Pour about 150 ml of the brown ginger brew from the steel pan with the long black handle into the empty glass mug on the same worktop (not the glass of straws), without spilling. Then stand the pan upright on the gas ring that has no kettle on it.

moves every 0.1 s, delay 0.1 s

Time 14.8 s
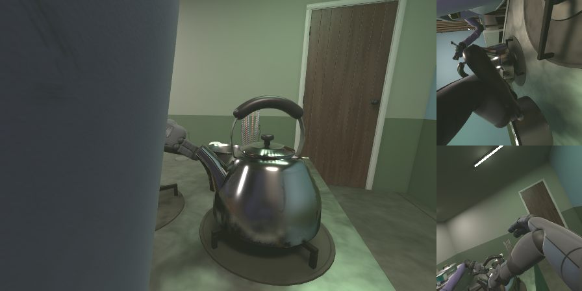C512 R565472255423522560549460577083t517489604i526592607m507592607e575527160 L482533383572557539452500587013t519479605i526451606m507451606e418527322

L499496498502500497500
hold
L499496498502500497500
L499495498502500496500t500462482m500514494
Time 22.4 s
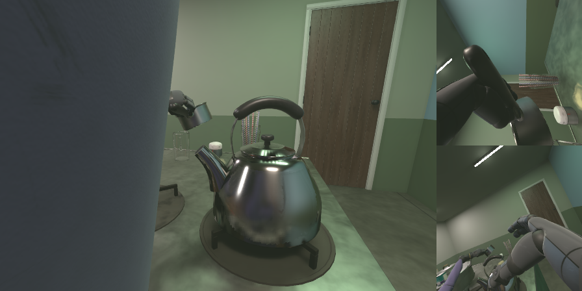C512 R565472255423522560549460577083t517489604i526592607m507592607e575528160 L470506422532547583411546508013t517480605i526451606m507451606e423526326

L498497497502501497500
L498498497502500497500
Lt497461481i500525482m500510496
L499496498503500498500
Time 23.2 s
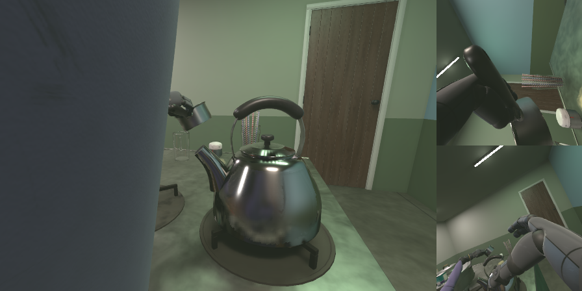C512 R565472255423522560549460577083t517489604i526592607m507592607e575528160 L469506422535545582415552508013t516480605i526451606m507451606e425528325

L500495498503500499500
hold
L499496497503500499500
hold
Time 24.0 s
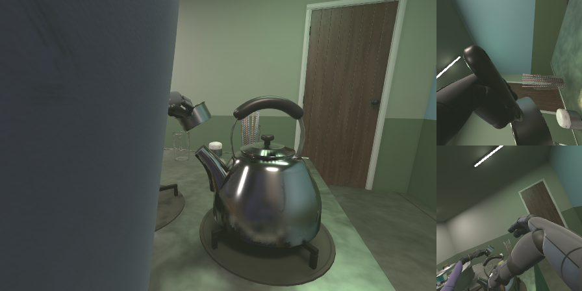C512 R565472255423522560549460577083t517489604i526592607m507592607e575528160 L469506422536544582416553508013t516480605i526451606m507451606e425528325

hold
Lm500509497
L499496498503500499500
hold
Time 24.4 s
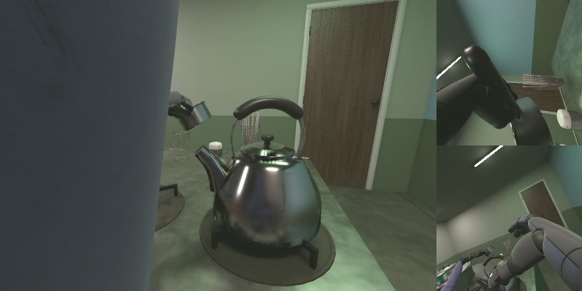C512 R565472255423522560549460577083t517489604i526592607m507592607e575528160 L469506422536544582416553508013t516480605i526451606m507451606e425528325

L499496498502500499500
L499496498502500499500
hold
L500496497503500499500
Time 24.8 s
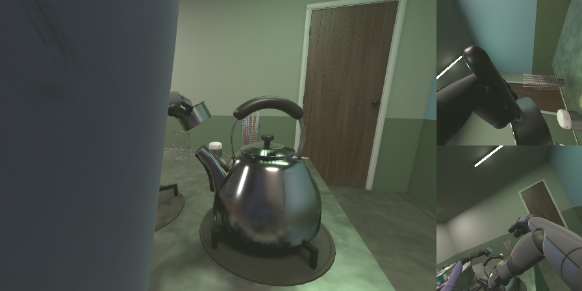C512 R565472255423522560549460577083t517489604i526592607m507592607e575528160 L468506422537544582416554508013t516480605i526451606m507451606e425529325

hold
L499495498
L499495498502500499500
hold
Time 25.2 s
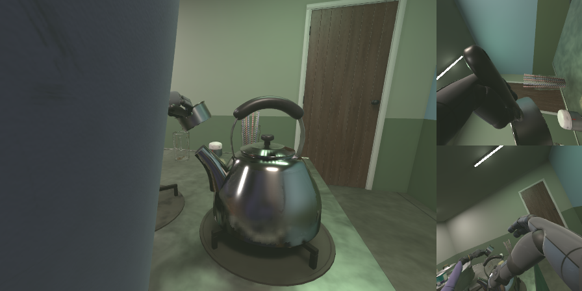C512 R565472255423522560549460577083t517489604i526592607m507592607e575528160 L468506422537543582417555508013t516480605i526451606m507451606e425529325

L499496497503500499500
L499496498503500499500
hold
hold
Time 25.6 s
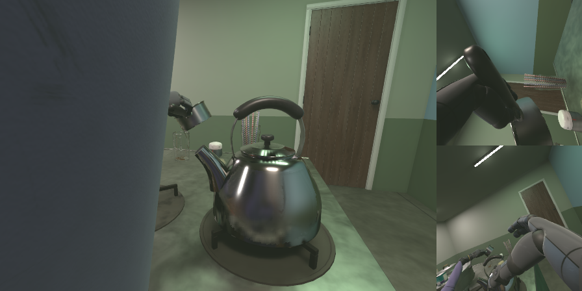C512 R565472255423522560549460577083t517489604i526592607m507592607e575528160 L468506422537543582417556508013t516480605i526451606m507451606e426529325

L499496497503500499500
hold
L499496497502500499500
hold
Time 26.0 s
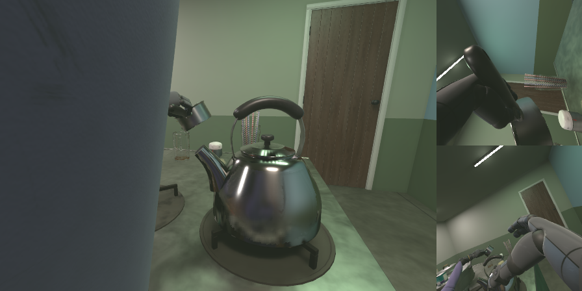C512 R565472255423522560549460577083t517489604i526592607m507592607e575528160 L468506422537543582418556508013t516480605i526451606m507451606e426529324

hold
L500495498503500499500
hold
L499496498
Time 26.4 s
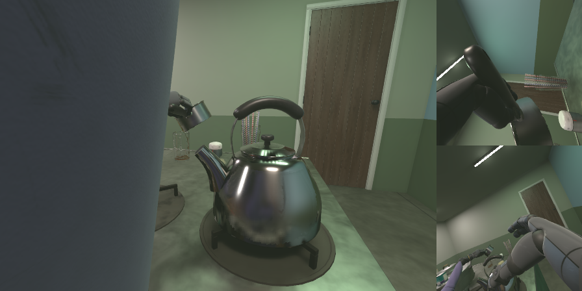C512 R565472255423522560549460577083t517489604i526592607m507592607e575528160 L468506422538543582418557508013t516480605i526451606m507451606e426529325

L499497498502500499500
hold
hold
L499495497503500499500
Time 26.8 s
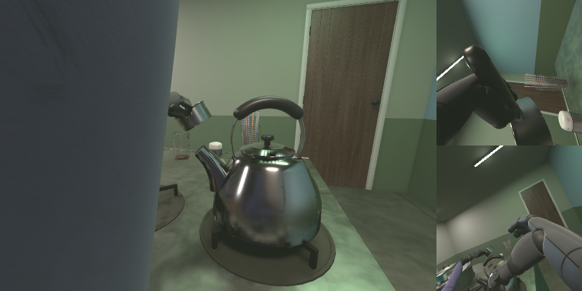C512 R565472255423522560549460577083t517489604i526592607m507592607e575528160 L468506422538543582418557508013t516480605i526451606m507451606e426529325

Lt498461481i500526481m500508497
hold
L499496498502500499500
hold
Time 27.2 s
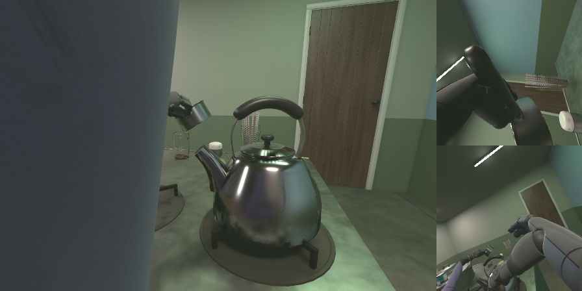C512 R565472255423522560549460577083t517489604i526592607m507592607e575528160 L468506422538542582419558508013t516480605i526451606m507451606e426529324

hold
L500496498503500499500
hold
L499496497
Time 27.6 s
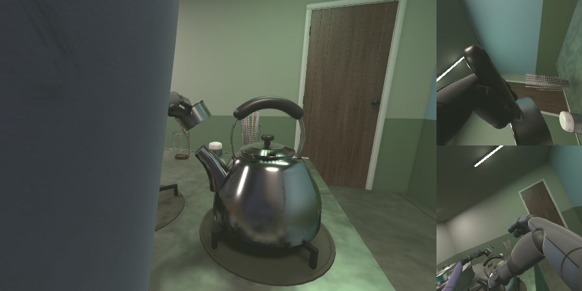C512 R565472255423522560549460577083t517489604i526592607m507592607e575528160 L468506422539542582420559508013t516480605i526451606m507451606e426530324

L499496497502500499500
hold
hold
L499496498503500499500
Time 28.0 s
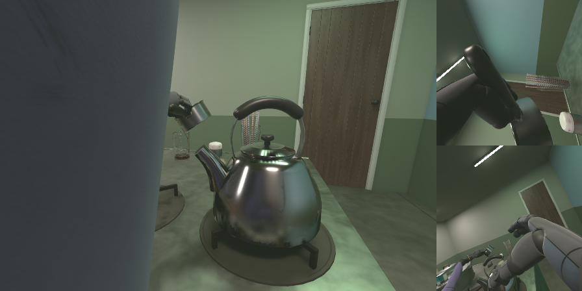C512 R565472255423522560549460577083t517489604i526592607m507592607e575528160 L468506422539542582420559508013t516480605i526451606m507451606e426530324

hold
hold
L499496498502500499500
hold
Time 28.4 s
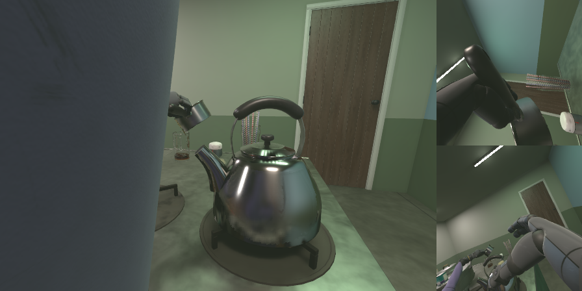C512 R565472255423522560549460577083t517489604i526592607m507592607e575528160 L468506422539541582420560508013t516480605i526451606m507451606e427530324

Lt499460481m500507498
L499495497503500499500
hold
L499496498502500499500
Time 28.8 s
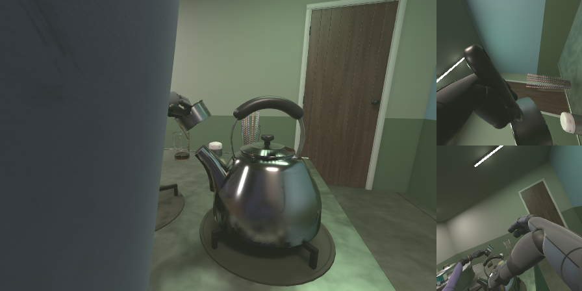C512 R565472255423522560549460577083t517489604i526592607m507592607e575528160 L468506422540541582421561508013t516480605i526451606m507451607e427530324

L500496498502500499500
hold
L499496497503500499500
hold
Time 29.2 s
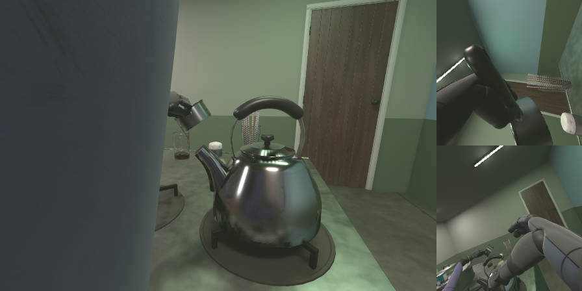C512 R565472255423522560549460577083t517489604i526592607m507592607e575528160 L468506422540541582421561508013t516480605i526451606m507451607e427530324

L499496498502500499500
hold
L500496498
hold
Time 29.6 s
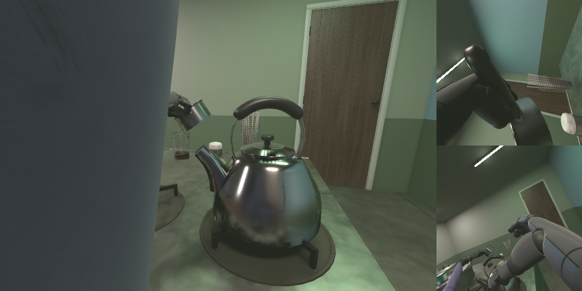C512 R565472255423522560549460577083t517489604i526592607m507592607e575528160 L467506422540541582422562508013t516480605i526451606m507451607e427530324

hold
hold
hold
hold
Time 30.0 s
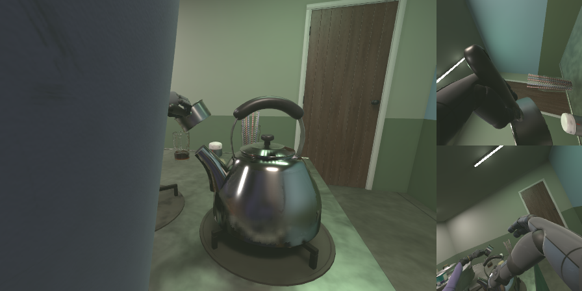C512 R565472255423522560549460577083t517489604i526592607m507592607e575528160 L468506422540541582422562508013t516480605i526451606m507451607e427530324

L499496498502500499500
hold
L499496497503500498500
hold
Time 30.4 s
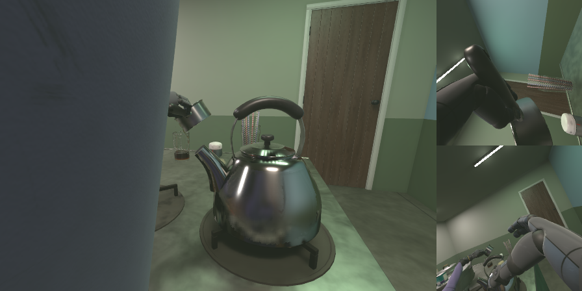C512 R565472255423522560549460577083t517489604i526592607m507592607e575528160 L467506422541541582422562508013t516480605i526451606m507451607e427530324

hold
hold
L500496498502500499500
hold
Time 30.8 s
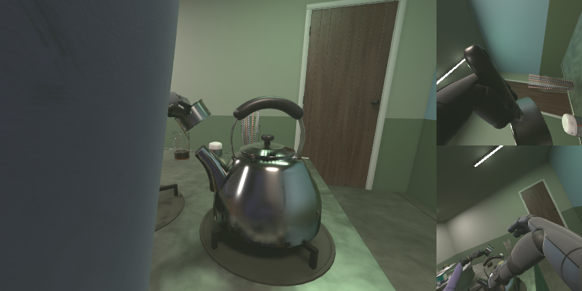C512 R565472255423522560549460577083t517489604i526592607m507592607e575528160 L467506422541540582423563508013t516480605i526451606m507451607e428531324

L499496498
L499496498502500499500
hold
hold
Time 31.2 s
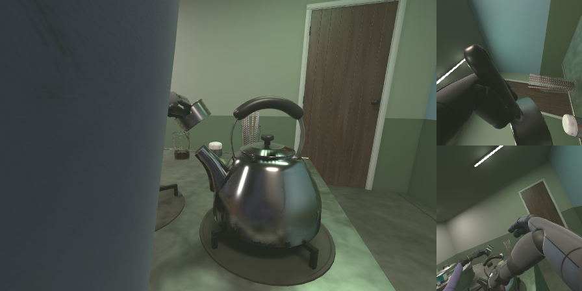C512 R565472255423522560549460577083t517489604i526592607m507592607e575528160 L467506422541540582424564508013t516480605i526451607m507451607e428531324

L499496498502500499500
hold
Li500527480m500506499
L500496497503500499500
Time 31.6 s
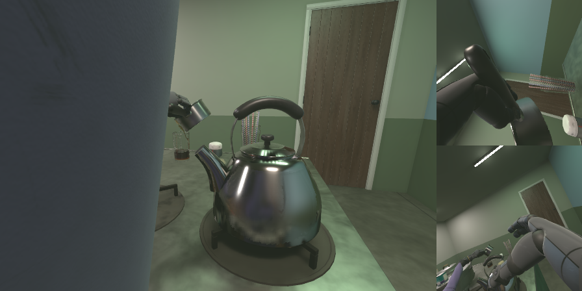C512 R565472255423522560549460577083t517489604i526592607m507592607e575528160 L467506422542540582424565507013t516480605i526451607m507451607e428531324

hold
L499496498502500498500
hold
hold
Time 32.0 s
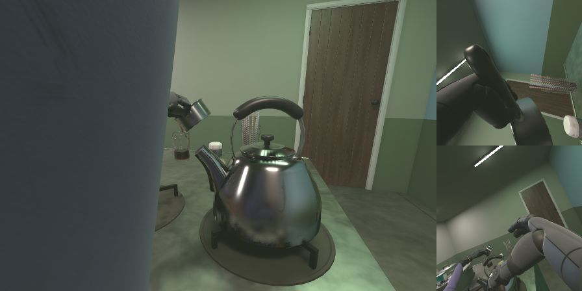C512 R565472255423522560549460577083t517489604i526592607m507592607e575528160 L467506422542539582425566507013t516480605i526451607m507451607e428531324

hold
L500496497502500499500
hold
hold
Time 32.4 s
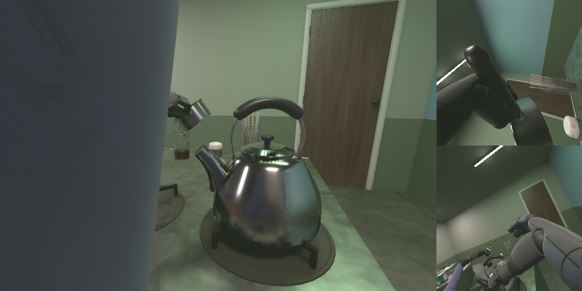C512 R565472255423522560549460577083t517489604i526592607m507592607e575528160 L467506422543539582426566507013t516480605i526451607m507451607e429531324

L499496498503500499500
hold
L499496498502500499500
hold
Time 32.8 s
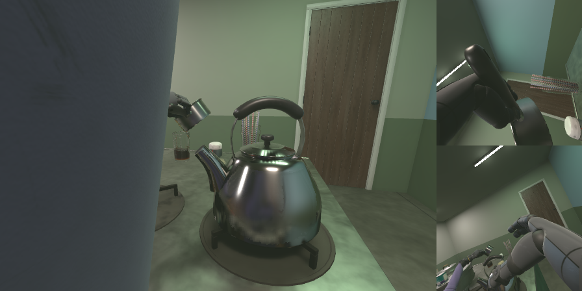C512 R565472255423522560549460577083t517489604i526592607m507592607e575528160 L467505422543538582426567508013t516480605i526451607m507451607e429532324

L499496498502500499500
L499496498502500498500
hold
hold
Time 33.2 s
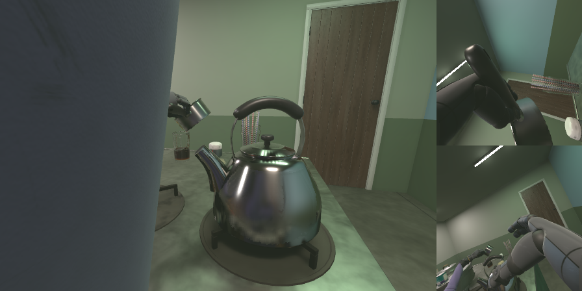C512 R565472255423522560549460577083t517489604i526592607m507592607e575528160 L467505422544538582427568507013t516480605i526451607m507451607e429532324

L500496497502500499500
L500497497
hold
L499497498502500499500
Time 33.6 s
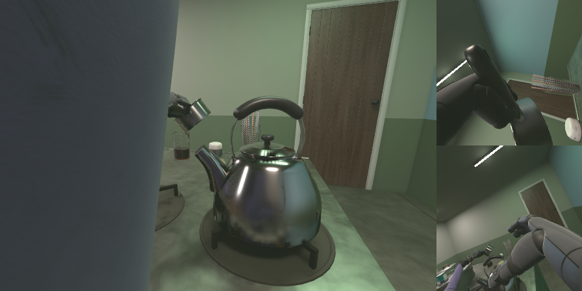C512 R565472255423522560549460577083t517489604i526592607m507592607e575528160 L467506422544537582428569507013t516480605i526451607m507451607e429532323

hold
L499496498502500499500
hold
L500496498502500498500
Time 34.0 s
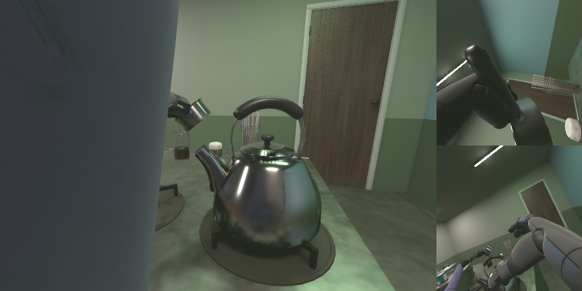C512 R565472255423522560549460577083t517489604i526592607m507592607e575528160 L467506422544537582428569507013t516480605i526451607m507451607e430532323

hold
L499497498
L499497497503500499500
hold
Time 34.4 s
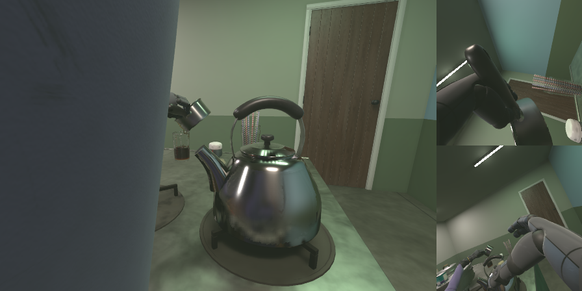C512 R565472255423522560549460577083t517489604i526592607m507592607e575528160 L467506422545537582429570507013t516480605i526451607m507451607e430532323

L499496498502500499500
hold
L499496498502500499500
hold
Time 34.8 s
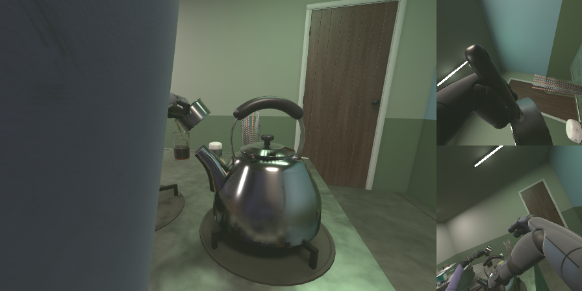C512 R565472255423522560549460577083t517489604i526592607m507592607e575528160 L467506422545536582430571507013t516480605i526451607m507451607e430533323

L500496498502500502500
L501495498503500505500
L501495497503500508500
L502496497503500510500t500460481i500527479
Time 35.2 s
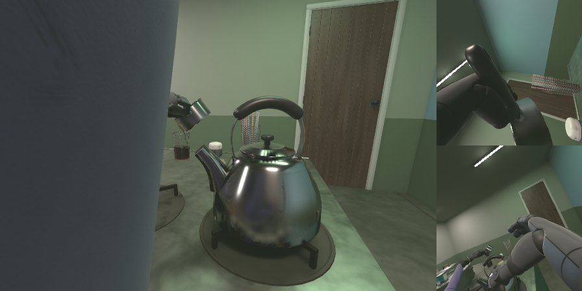C512 R565472255423522560549460577083t517489604i526592607m507592607e575528160 L467505422543537582427568508013t516480605i526451607m507451607e430532323

L503496497503500511500
L503495497503500511500
L503495497503500510500
L503495498503500507500
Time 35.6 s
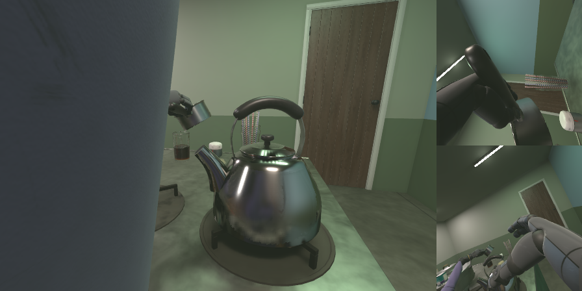C512 R565472255423522560549460577083t517489604i526592607m507592607e575528160 L469505422537543582417555508013t516480605i526451607m507451607e426529325

L502495498503500504500
hold
hold
L499496498
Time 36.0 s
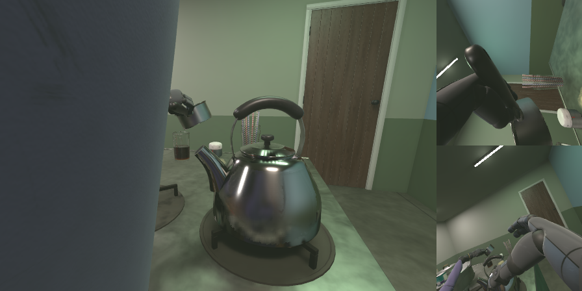C512 R565472255423522560549460577083t517489604i526592607m507592607e575528160 L469505422534545583414550509013t516480605i526451607m507451607e424527325

hold
hold
L500496497502500500500
L500495497502500501500
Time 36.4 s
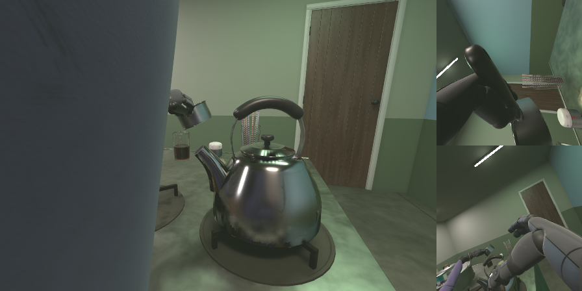C512 R565472255423522560549460577083t517489604i526592607m507592607e575528160 L469505422534545583414550509013t516480605i526451607m507451607e424527325

L501495496502500503500
L501494494502500505500
L502493493503500508500i500528478
L502492492503500509500
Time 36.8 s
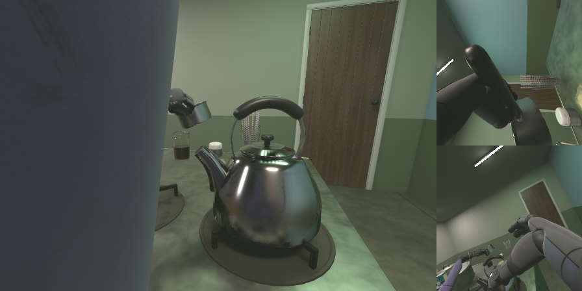C512 R565472255423522560549460577083t517489604i526592607m507592607e575528160 L470504421531547583411544509013t516480605i526451607m507451607e423527326

L503492490503500511500
L503493488503501513500
L502492484504501514500
L501493479504502515500
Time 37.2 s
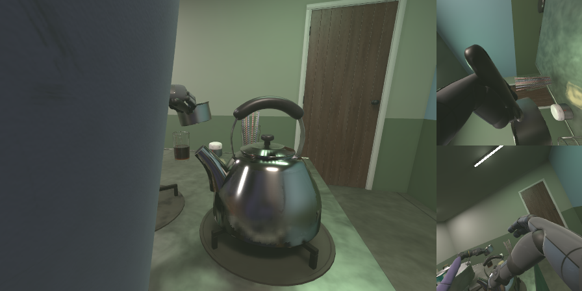C512 R565472255423522560549460577083t517489604i526592607m507592607e575528160 L471503417523550583404528510013t516480605i526451607m507451607e419523326

L497495472504503515500
L492497466503504513500
L486500461503506509500
L482502459503507504500
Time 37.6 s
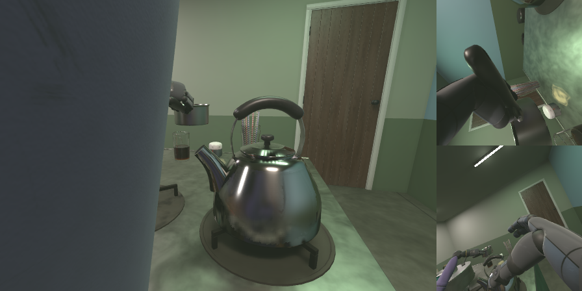C512 R565472255423522560549460577083t517489604i526592607m507592607e575528160 L469502405516553583401507515013t516480605i526451607m507451607e413522324

L479504458502507501500
L478504458501507500500e494520474
L478503458501508499500e495518474
L478503458501508499500e495516473
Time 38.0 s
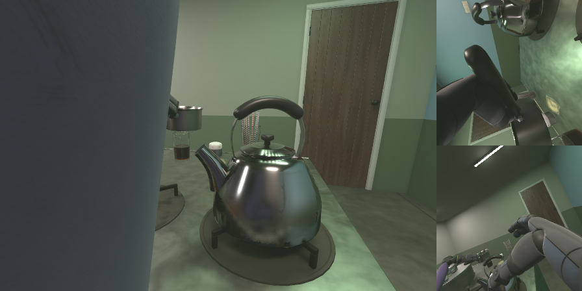C512 R565472255423522560549460577083t517489604i526592607m507592607e575528160 L461505387524553582403504525013t516480605i526451607m507451607e409529313

L477501458502508499500
L477501458502508499500
L477500458502508499500
L477499458501508499500
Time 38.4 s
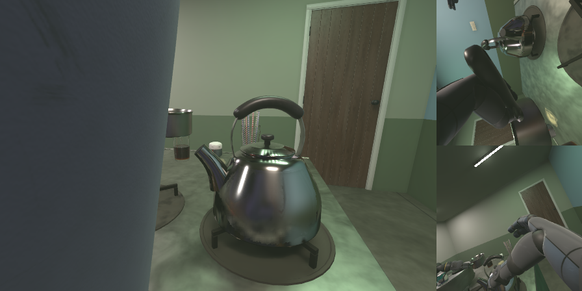C512 R565472255423522560549460577083t517489604i526592607m507592607e576527161 L452507370533552579407504537013t516480605i526451607m507451607e406535301

L478498458501508499500
L478498458501508498500
L478498458502508498500
L478500459502508499500e493502469
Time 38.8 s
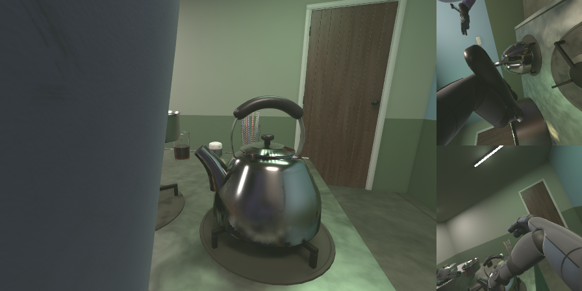C512 R565472255423522560549460577083t517489604i526592607m507592607e576527161 L443507352542553574412504547013t516480605i526451607m507451607e403538289

L478507461501507499500e489498460
L479515463501507498500e489496451
L484522471501506498500e499501456
L490527480e511508468
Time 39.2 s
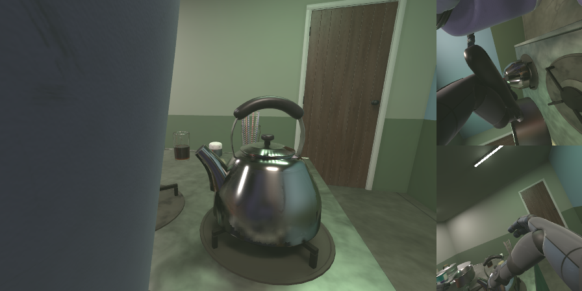C512 R565472255423522560549460577083t517489604i526592607m507592607e576528161 L435512336549553569417504556013t516480605i526451607m507451607e399538273

L495528488502502499500e516511478
L497526492e511505479
L498520495t501461481i500529477e504499481
L498515497e503499488
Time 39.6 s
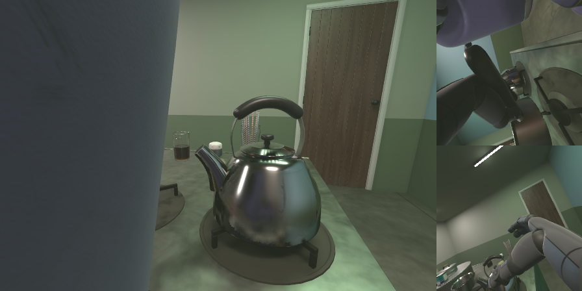C512 R565472255423522560549460577083t517489604i526592607m507592607e576527161 L433525332551553568419504558013t516480605i526451607m507451607e404541261

L499509498
L499505499
hold
hold
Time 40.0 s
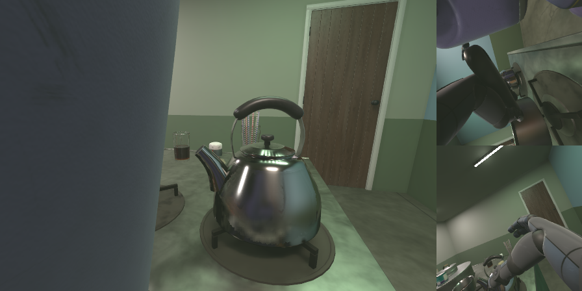C512 R565472255423522560549460577083t517489604i526592607m507592607e576528161 L433529332551553568419504558013t516480605i526451607m507451607e405541257

L500497498
hold
L499498499501500498500
L499500499
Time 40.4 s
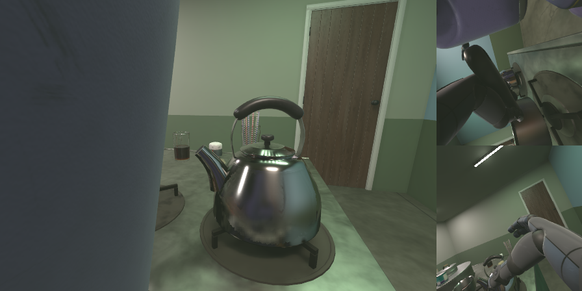C512 R565472255423522560549460577083t517489604i526592607m507592607e576528161 L433529332551553568419504558013t516480605i526451607m507451607e405541257

L498503499501500498500
L498506498500500498500
L497508498499499498500
L497508498e501499495
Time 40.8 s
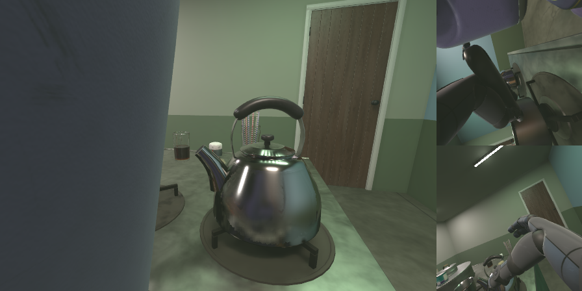C512 R565472255423522560549460577083t517489604i526592607m507592607e576528161 L433532332552553567419506558013t516480605i526451607m507451607e406541257

L498506499500499498500e497496494
L499502498e495494495
L498500498e496495496
hold
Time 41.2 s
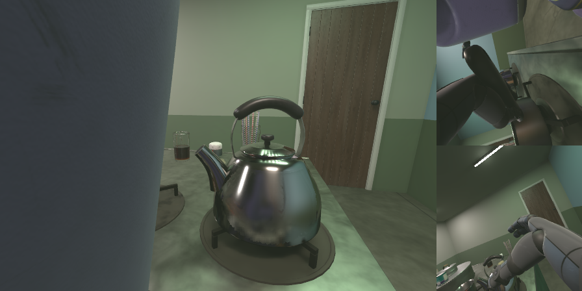C512 R565472255423522560549460577083t517489604i526592607m507592607e576528161 L432535332551554567418508557013t516480605i526451607m507451607e405540254

hold
hold
hold
hold
